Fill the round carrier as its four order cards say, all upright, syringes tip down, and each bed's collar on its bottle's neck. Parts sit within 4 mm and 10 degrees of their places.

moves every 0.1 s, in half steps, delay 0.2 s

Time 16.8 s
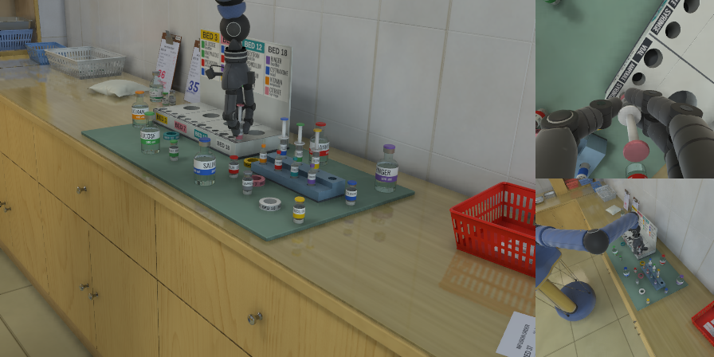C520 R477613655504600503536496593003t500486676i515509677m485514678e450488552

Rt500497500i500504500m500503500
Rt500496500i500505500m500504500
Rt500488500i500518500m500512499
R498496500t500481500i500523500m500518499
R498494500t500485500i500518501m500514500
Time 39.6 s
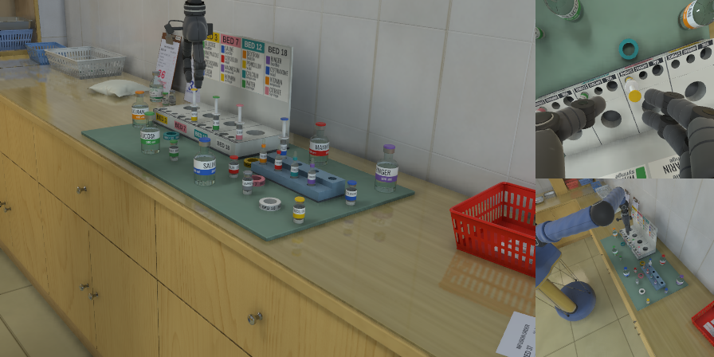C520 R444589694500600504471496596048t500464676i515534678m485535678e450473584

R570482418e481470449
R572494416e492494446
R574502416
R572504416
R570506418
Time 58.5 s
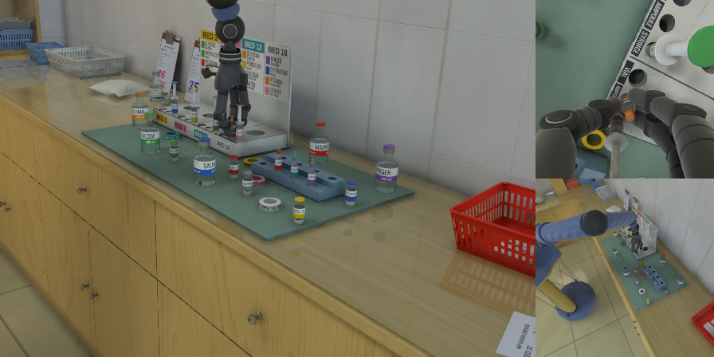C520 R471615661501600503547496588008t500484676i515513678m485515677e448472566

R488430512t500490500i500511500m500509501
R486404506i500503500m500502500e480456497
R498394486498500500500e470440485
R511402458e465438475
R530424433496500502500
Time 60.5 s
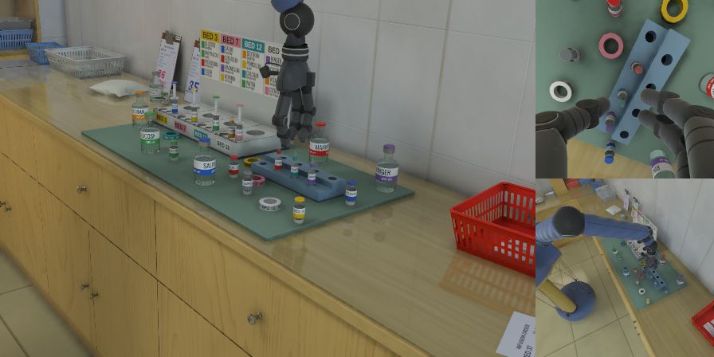C520 R511603601499600501548500588037t500470676i515529678m485529678e434455544

hold
hold
R498498498
R498498500
hold
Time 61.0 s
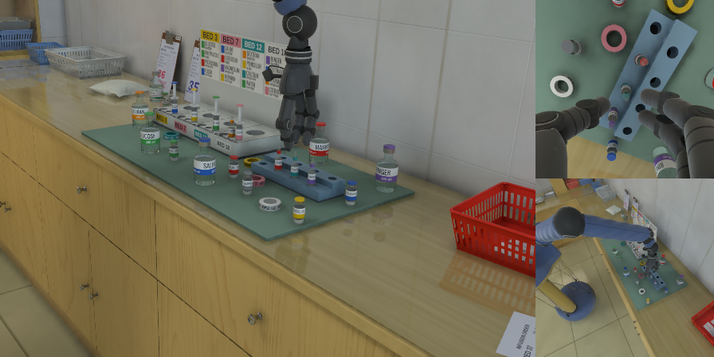C520 R513604599500600500548500588037t500470676i515529678m485529678e434455544

hold
hold
R498514498t500504500i500495500m500495500
R498532498
R498546500t500504500i500495500
R498550500t500504500i500495500m500495500
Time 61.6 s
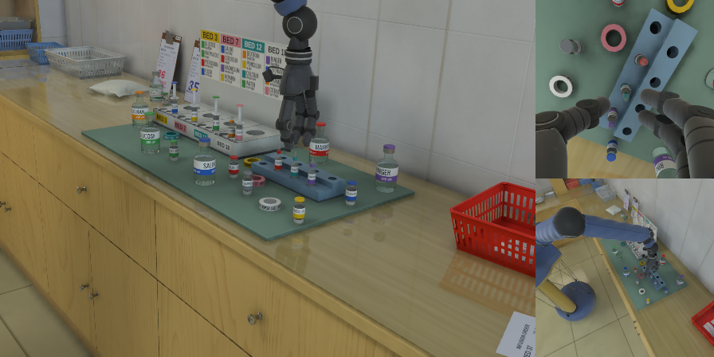C520 R513604599500600500548500588036t500470676i515529678m485529678e435456544

R498544500t500504500i500495500
R498530498t500504500i500495500m500495500
R496516498t500504500i500495500m500495500
R496508498t500504500i500495500m500495500
Rt500504500i500495500m500495500
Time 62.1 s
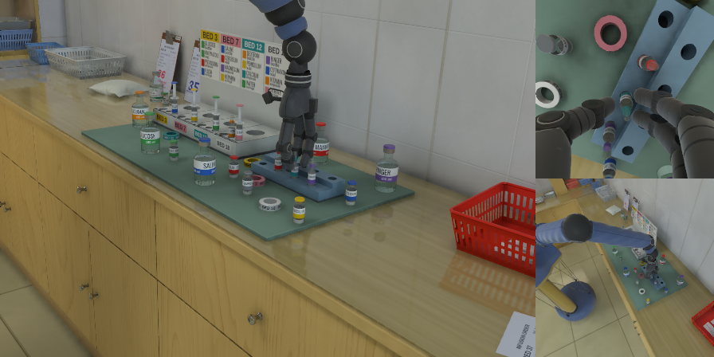C520 R513618599500600500548500588020t500478676i515520678m485521678e439464545

Rt500504500i500495500m500495500
Rt500504500i500495500m500495500
Rt500504500i500495500m500495500
Rt500499500i500495500m500500499
R498494500t500501500i500499500m500498499
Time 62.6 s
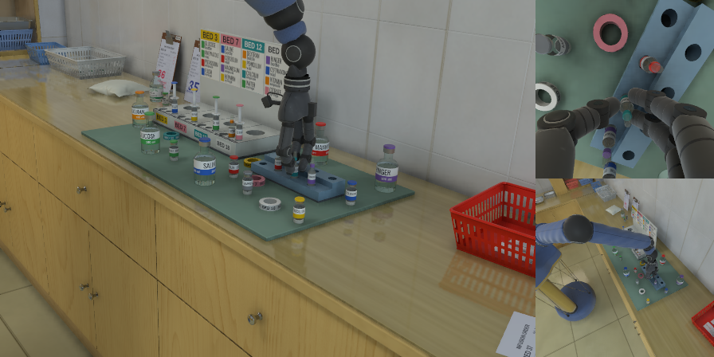C520 R513619599500600500548500588008t500483676i515513678m485514678e439464545

R498484500t500504498i500498498m500496498
R498468498t500508497i500497498m500494498
R496440500
R488416504t500506498e480460503
R472410511m500494498
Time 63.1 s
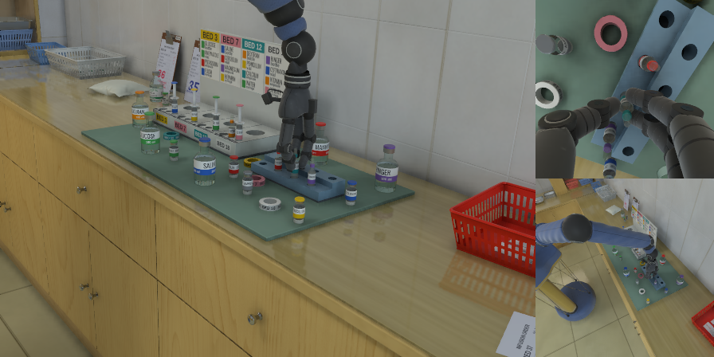C520 R513616599500600500548500588005t500484676i515510677m485513678e438463544

R455416521i500497499m500493498
R441434534t500507498i500496499
R435454548t500507497i500496498m500492497
R432482560t500508497
R432504568502500502500m500491497
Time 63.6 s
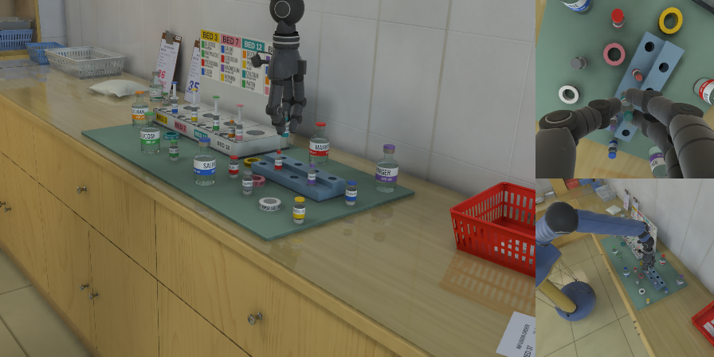C520 R506596603501600500548499588004t500485676i515509677m485513678e429449542

R430514570i500497499
R430514568502500500500
R426510564
R424508564502500500500e518516517
R424506564e519518521
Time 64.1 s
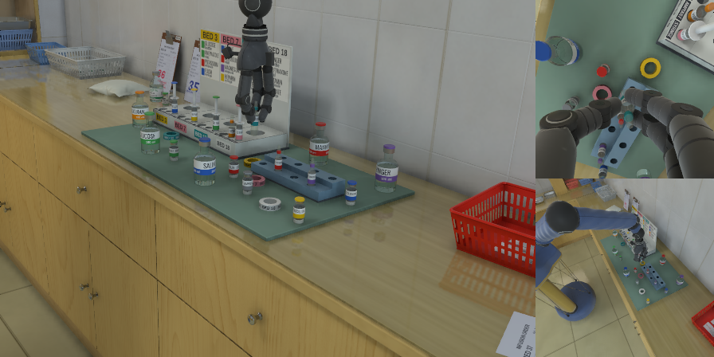C520 R486595622501600501548499588003t500485676i515509677m485513678e430450543

R424502562502500500500e519520519
R424500560e519522519
R424498560504500500500e519522523
R424496562e523526525
R424494564
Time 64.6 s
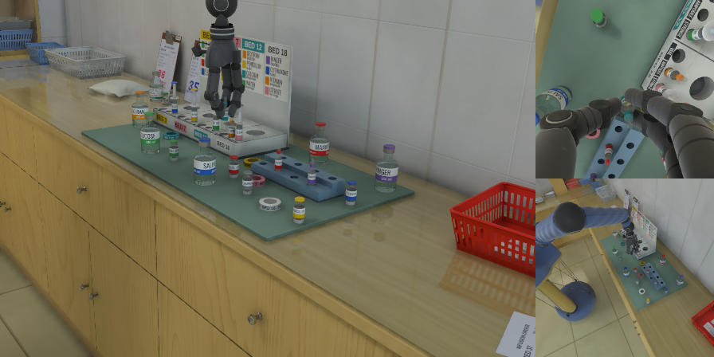C520 R466597640502600502548498588003t500485676i515509677m485513678e434454548

R426496566
R434496570502500500500
R444496578
R458498583
R482506578502498500500e532554561
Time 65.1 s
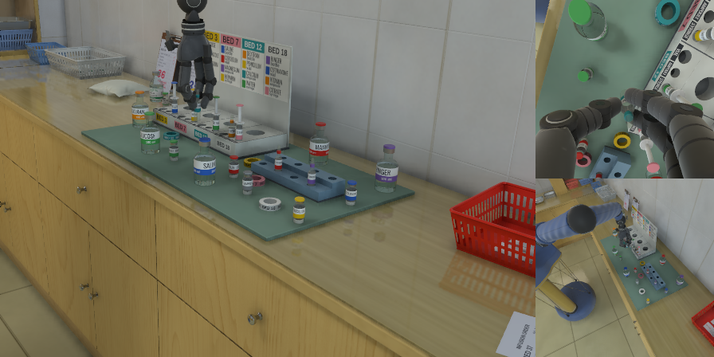C520 R447597658503600503548496588003t500485676i515509677m485513678e441461557

R504512572e526548557
R520518563502500500500
R541528551
R549530533
R540522509
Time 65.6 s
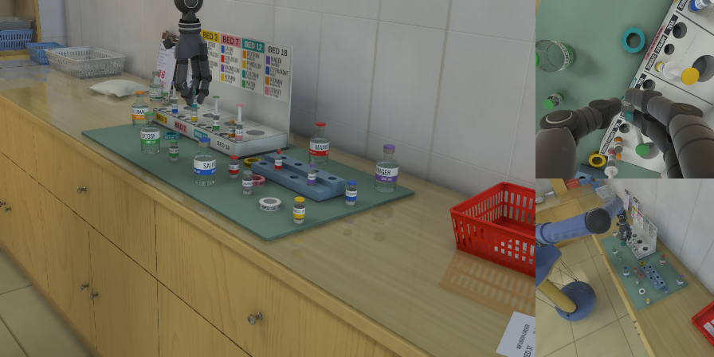C520 R443599677502600504547496588003t500485676i515509677m485513678e450475574

R524510493
R508500490
R500496496502500498500
hold
hold
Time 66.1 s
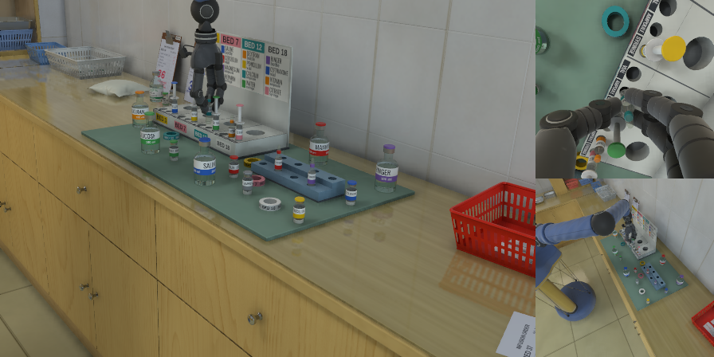C520 R453605682502600504547495588003t500485676i515509677m485513678e452480577

R498504500498500498500
R496510500496500496500
R496512500
R498514500i500498500m500490496
R498520498
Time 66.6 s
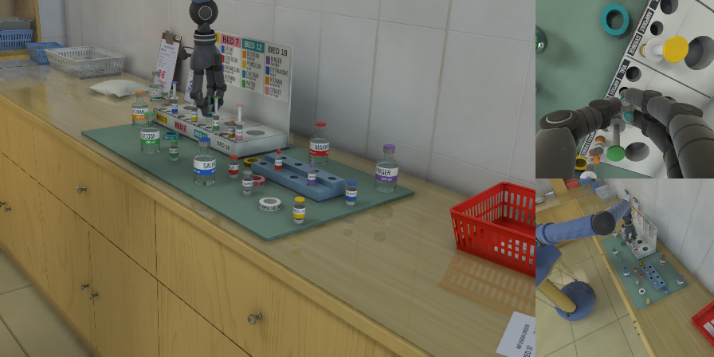C520 R453607682504600503547495588003t500485676i515509677m485513678e452481578

R498526498
R498526498
R498520498
hold
R496500498
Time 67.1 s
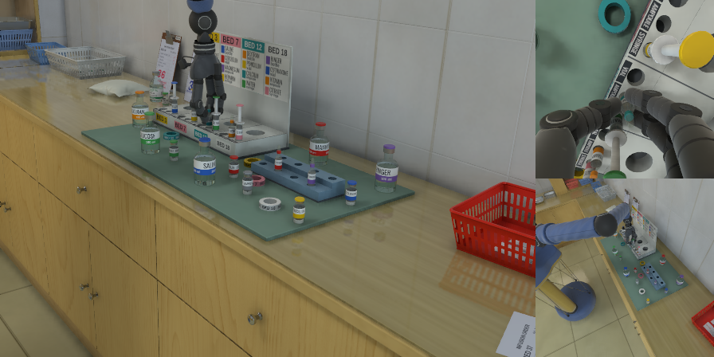C520 R453614682504600503547496588003t500485676i515509678m485513678e453485580

hold
hold
Rt500504499i500499500m500495499
R498500500500498500500t500500501i500499500m500499500
Rt500498500i500502500m500501500
Rt500497500i500503500m500503500
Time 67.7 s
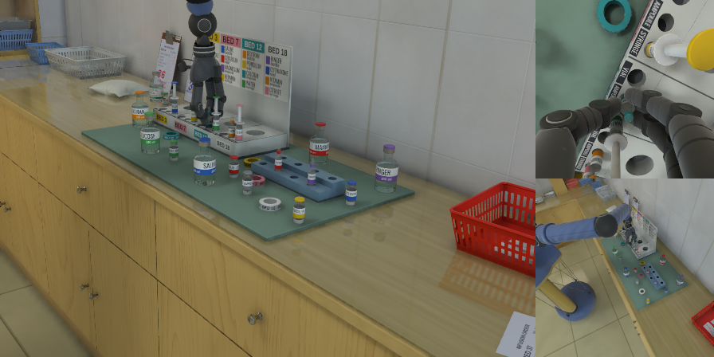C520 R453615682505600503547495588003t500485676i515509678m485513678e454486580

R496500498t500497499i500505500m500504500
R496496498t500492500i500513501m500509500
R496480502t500487500i500519500m500514499
R494462506500502500500t500490500i500515500m500511499
R492436506t500495500i500508500m500506500e490466504
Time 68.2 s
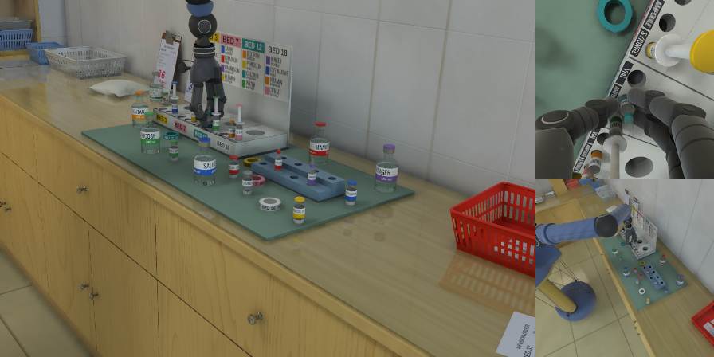C520 R453615682504600503547495588011t500481676i515512678m485517678e454486580

R492414502
R492402488498498500500
R499406472498496502500e479446469
R513424452498496504500e467422463
R530442437e463426455
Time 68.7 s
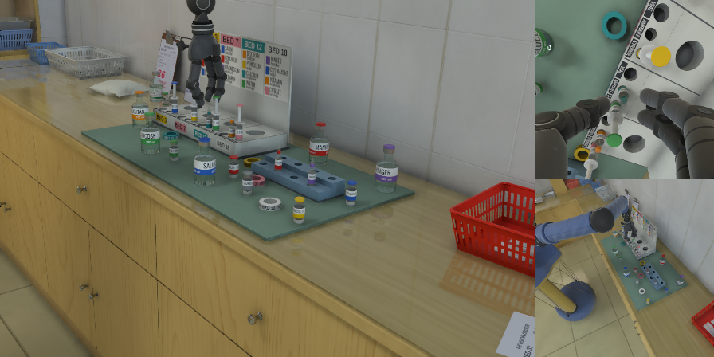C520 R452598683505600503547496588036t500470676i515528678m485529678e450475578

R544462423498498504500e472454445
R556480414496496504500
R563494410496496504500
R565502410498496502500
R563508412
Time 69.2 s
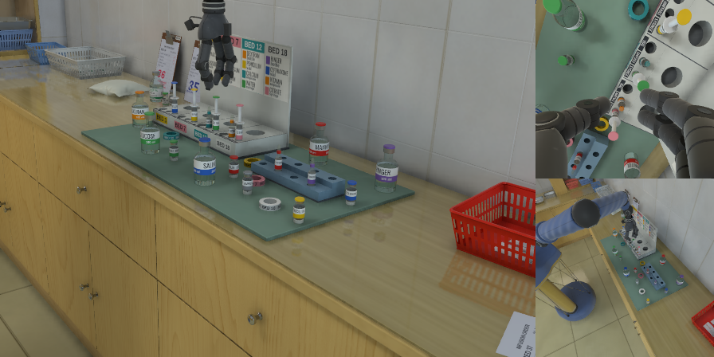C520 R460585668502600501544498590036t500470676i515528678m485529678e441459563

R563510412498498498500
R562516414498496498500e485486474
R564518414
R564520416500498498500
R566518416500496498500
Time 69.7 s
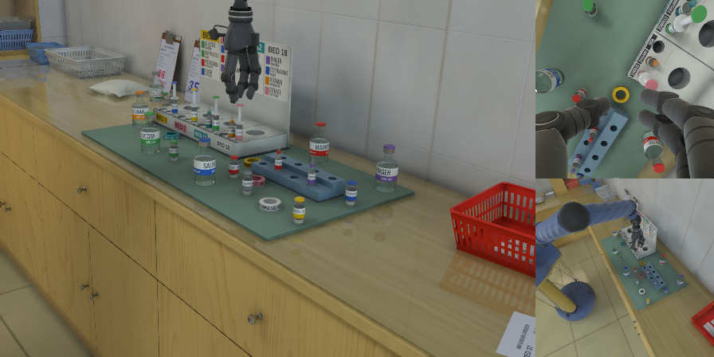C520 R478587644500600500541500591036t500470676i515528678m485529678e435454550

R564518414
R562520416498498498500
R564522416498498498500
R564522416500496498500
R564520416
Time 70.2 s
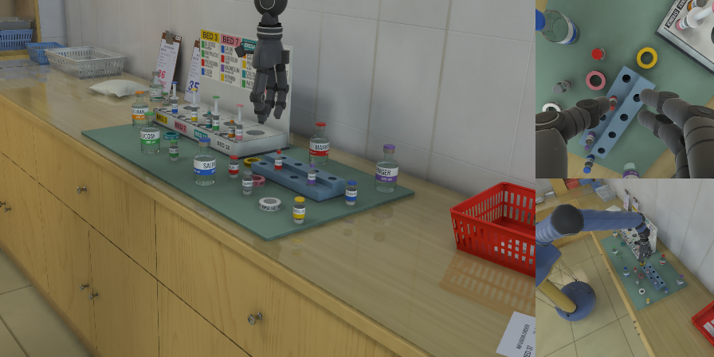C520 R498594618500600500539500592036t500470676i515528678m485528678e433453544

R564520418
R560520422498498498500
R556518428e518520515
R540512447
R521506467
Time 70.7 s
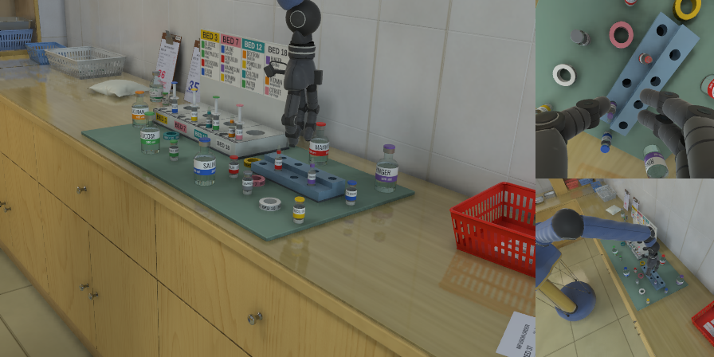C520 R514601598500600501537499593036t500470676i515528678m485528678e434457542

R508500486
hold
hold
hold
R498514500t500503500i500497500m500497500
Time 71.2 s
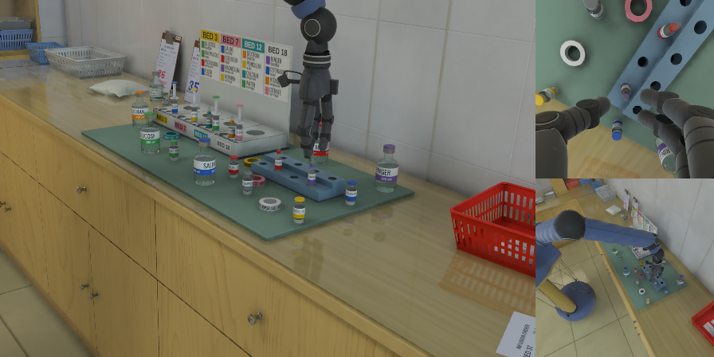C520 R522604588500600500536500593036t500470676i515528678m485528678e435458542

R498532498t500504500i500495500m500495500
R498548498t500504500m500495500
R500552500t500504500i500495500m500495500
R498544500t500504500i500495500m500495500
R498530500t500504500i500495500m500495500
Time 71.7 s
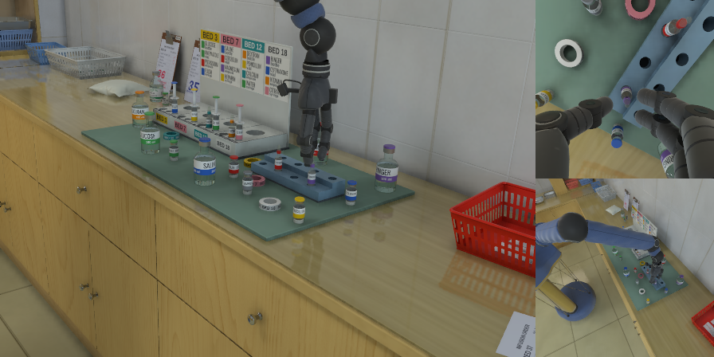C520 R522610588500600500536500593028t500474676i515524678m485524678e437462543

R498516498t500504500i500495500m500495500
R496508498t500504500i500495500m500495500
Rt500504500i500495500m500495500
R498498500t500504500i500495500m500495500
Rt500504500i500495500m500495500
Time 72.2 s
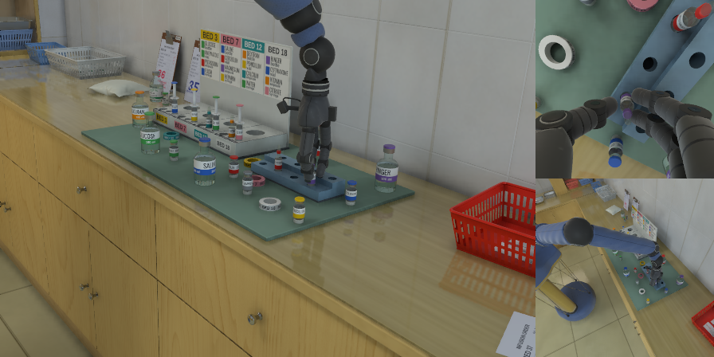C520 R523619588500600500536500593015t500480676i515517678m485517678e440467543

Rt500504500i500495500m500495500
Rt500499500i500495500m500500499
R498494500t500502499i500498499m500497499
R498484500t500506498i500497498m500495498
R496468500t500507497
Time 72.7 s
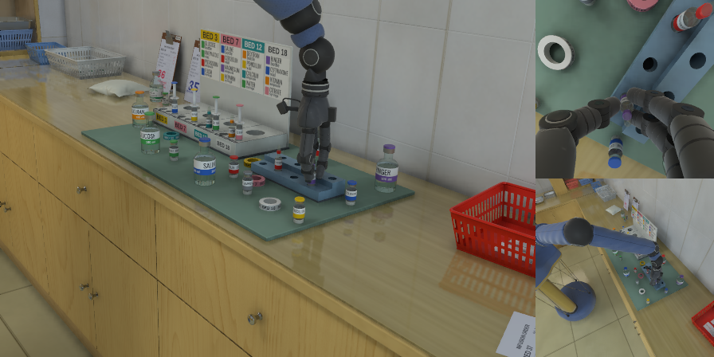C520 R523619588500600500536500593007t500483677i515511679m485513679e440467543

R494444500
R492422504t500506498i500497499m500494498
R483412518
R475412529
R467420541t500506498i500496499
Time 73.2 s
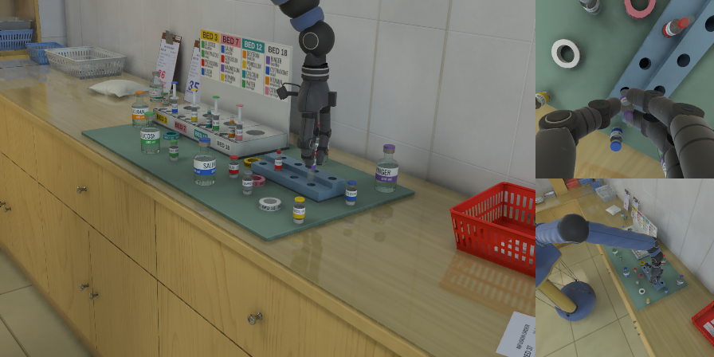C520 R522608588501600500536500593004t500485676i515511678m485512678e436460542

R461426551t500507497i500495498m500493497
R456436559t500508497m500492497e489474518
R450446563e493478520
R446456566502500502500e498486516
R446464570
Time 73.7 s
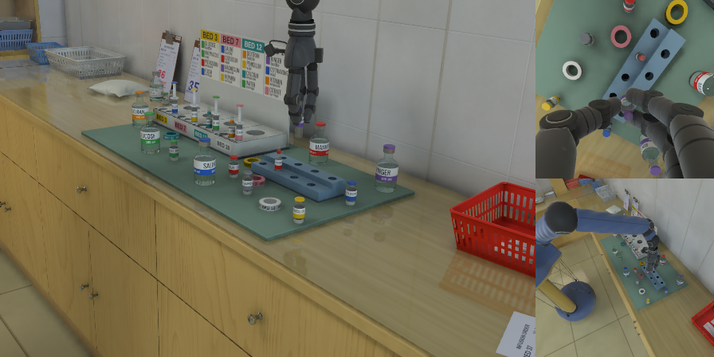C520 R513588600501600500536500593004t500485676i515510678m485512678e429448542

R444474570
R442480572
R442484574
R440486574502500500500
R440490574
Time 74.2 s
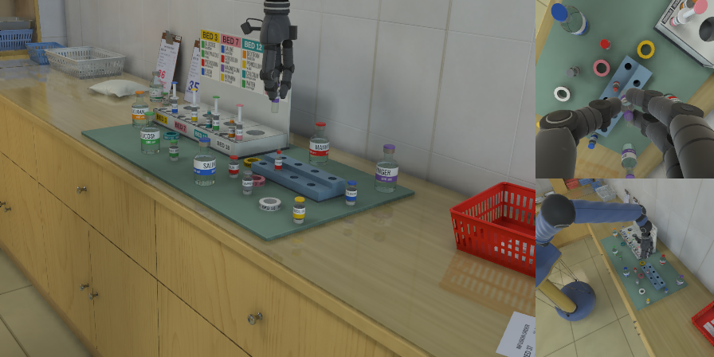C520 R499579620501600500536500593003t500485676i515510678m485512678e428444545

R440492574
R440494574504500502500e517514529
R442492574
R440490572
R440492574502500500500
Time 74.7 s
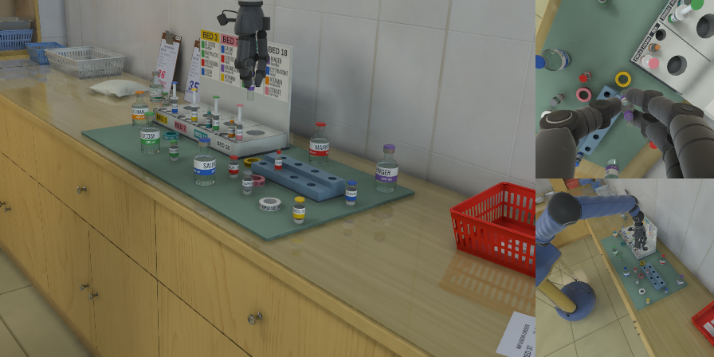C520 R483577641501600501536499593003t500485676i515510678m485512678e430445551

R440492574
R440492572
R440492572502498500500
R440492574e517512548
R438490574504500500500e515510552
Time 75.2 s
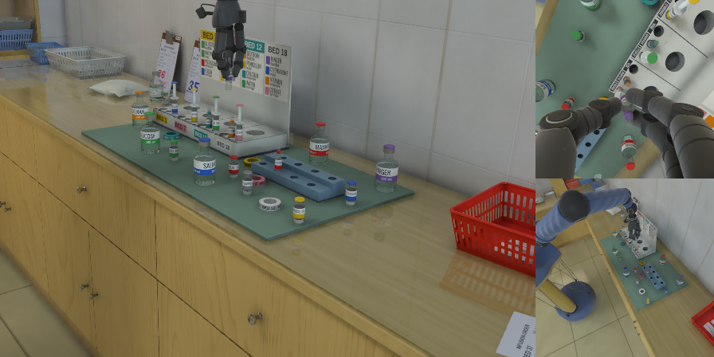C520 R467575661501600502536498593003t500485676i515510678m485512678e435448561

R438492574e514510556
R438496574e512510562
R438500576e510508568
R438508576e508508568
R440516572504500500500e504508572
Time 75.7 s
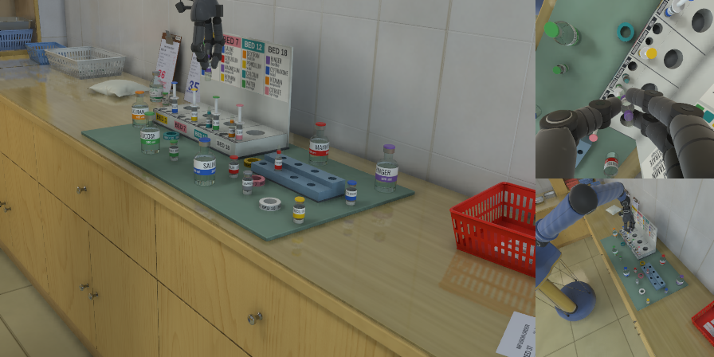C520 R451574682502600503536496593003t500485676i515510678m485512678e438449577

R444530566
R452544559
R469564541
R483578522
R496586504
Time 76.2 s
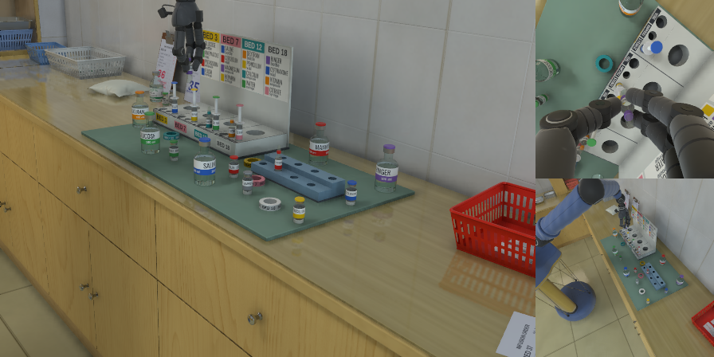C520 R438580700502600504536496593003t500485676i515510678m485512678e438450598

R504582492
R506560488
R504534490e512524500
R500514492e506512500
hold
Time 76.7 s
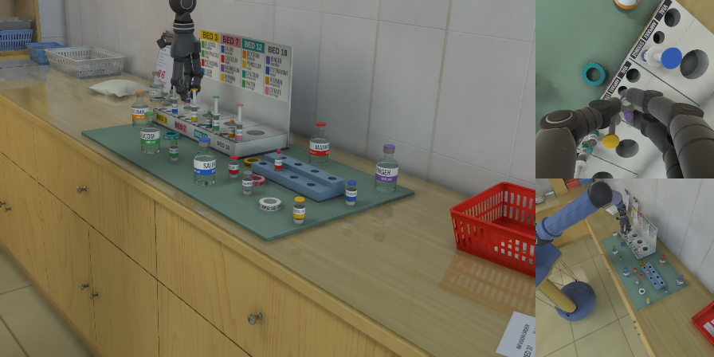C520 R436602704502600504536496593003t500485676i515510678m485512678e443461606

hold
R500496500
hold
R498502498
R498508496
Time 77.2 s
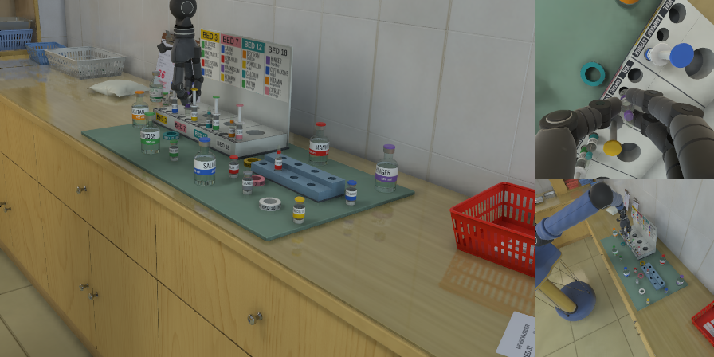C520 R436605704502600505536495593003t500485676i515510678m485512678e443461606

R498512496
R498514498
R498520498
R498526498
R498524498
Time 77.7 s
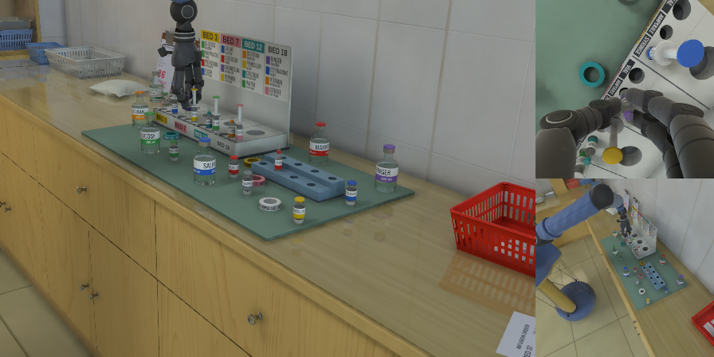C520 R436609703502600505536495593003t500485676i515510678m485512678e444463607

R498518498
R496510498502500500500
hold
R498500498
hold
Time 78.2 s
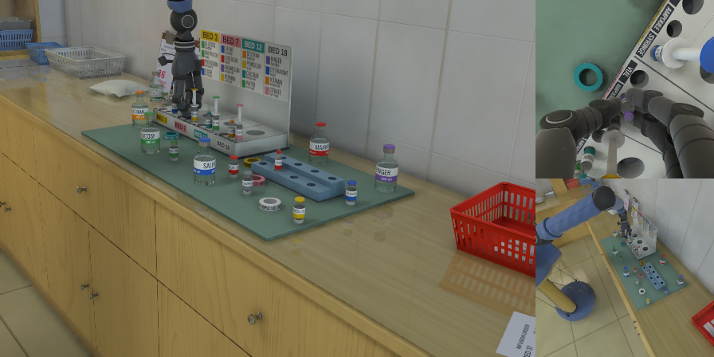C520 R436615703502600505536495593003t500485676i515510677m485512678e445466609

Rt500506498i500497499m500493498
Rt500502499i500499499m500498499
R498500498500502500500t500499500i500501500m500501500
Rt500498500i500502500m500502500
Rt500497500i500504500m500504500
Rt500496500i500505500m500505500
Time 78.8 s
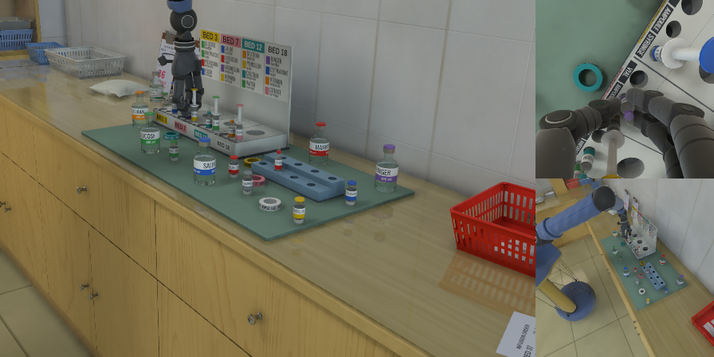C520 R436615703502600505536494593005t500484676i515510677m485512678e445467609

R498494498t500488500i500516500m500514500
R496482502i500516501m500514500
R494464504500498500500t500492500i500512501m500510500
R492436504m500504500
R490412502i500501500e482458483
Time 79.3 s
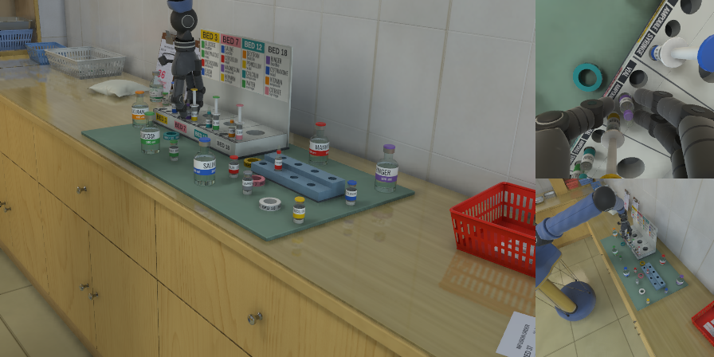C520 R436614704502600505537494593028t500474676i515524678m485525678e445466609

R492402490498500500500
R501402474
R517418452496500500500
R534438433494500502500
R546460419
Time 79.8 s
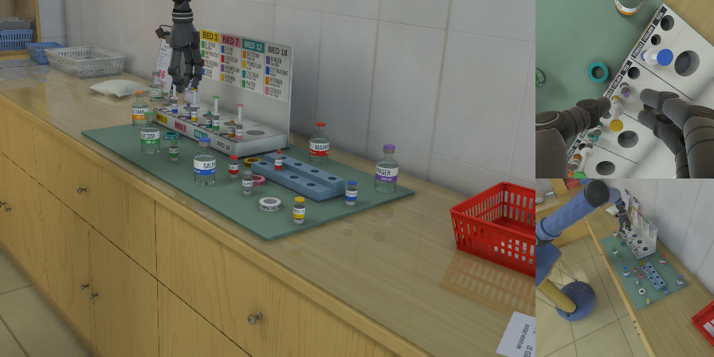C520 R435595703502600505536495593036t500471676i515528678m485529678e441455600

R557474412494500502500e500498428
R561488410e496496434
R563494410494502500500
R563502410
R565508410
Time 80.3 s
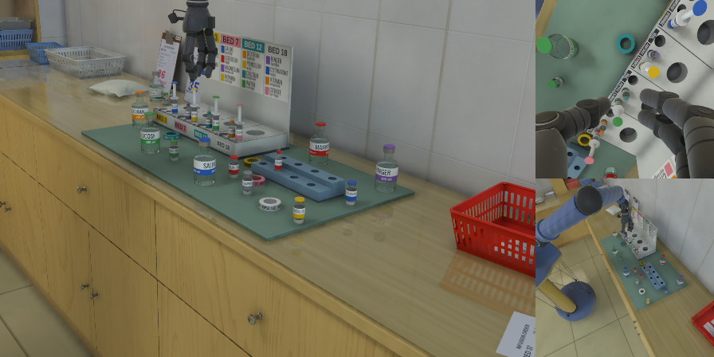C520 R448582681500600502536498593036t500471676i515528678m485529678e440453578

R567512410e490494446
R567514412e485488454
R564514414
R562518414
R564520414
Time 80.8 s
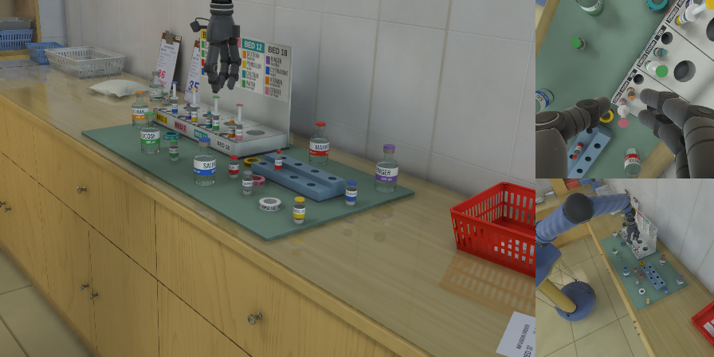C520 R466585657499600501536500593036t500471676i515528678m485529678e437451561

R564524414
R564528418
R562532420500498498500
R562532420
R562532420e506512494
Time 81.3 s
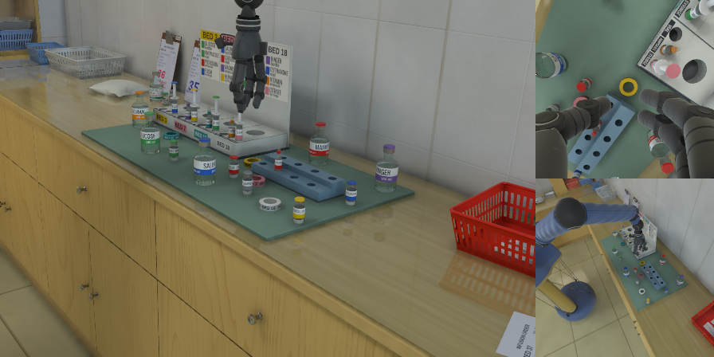C520 R482591636499600500536500593036t500471676i515528678m485529678e434451550

R558530426
R550526435
R533518455
R517510474
R504502488
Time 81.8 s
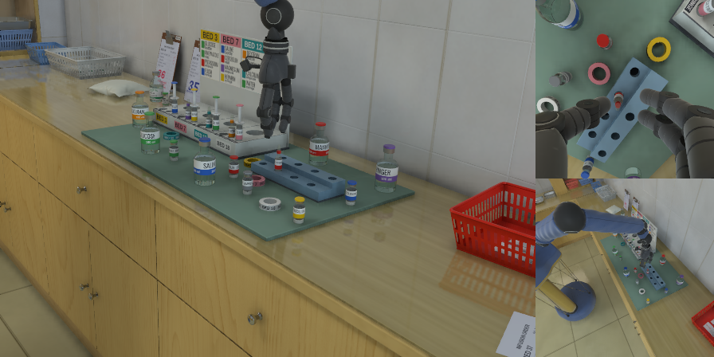C520 R501602614499600501535500593036t500471676i515528678m485529678e434453547

hold
R498496500
hold
R498500500t500503500i500496500m500496500
R498514500t500504500i500495500m500495500
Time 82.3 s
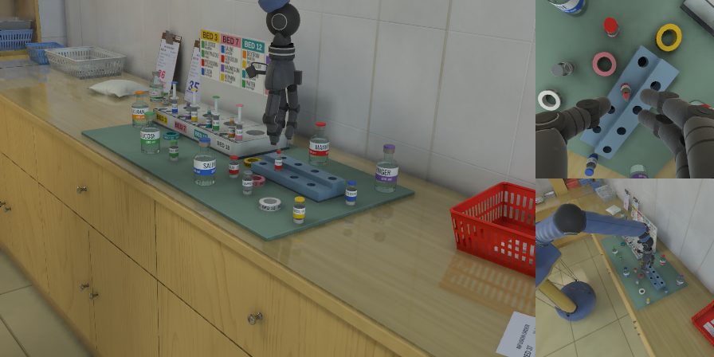C520 R503604610500600500536500593036t500470676i515528678m485529678e434454546

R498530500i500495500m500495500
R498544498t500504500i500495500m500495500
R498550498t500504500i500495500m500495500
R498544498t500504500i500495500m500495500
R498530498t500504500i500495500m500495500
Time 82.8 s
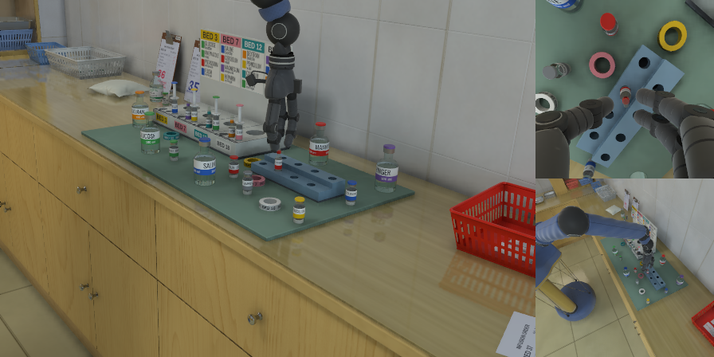C520 R504610611500600500535500593026t500475676i515523678m485523678e437458547

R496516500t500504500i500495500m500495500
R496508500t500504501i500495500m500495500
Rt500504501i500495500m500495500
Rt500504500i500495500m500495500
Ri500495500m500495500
